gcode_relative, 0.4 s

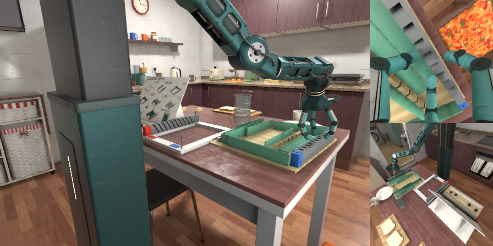R 586 -224 70, 0 -17 -99, -88 -47 9, 48, tips 0 -33 153, 28 16 153, -28 16 153. Base. Camera -252 -448 322, 64 73 -26, 75 -66 -2

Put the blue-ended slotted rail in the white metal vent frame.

G91 G1 X0.1 Y0.2 Z-4.1 A-0.4 B0.1 C-0.1 S47.8
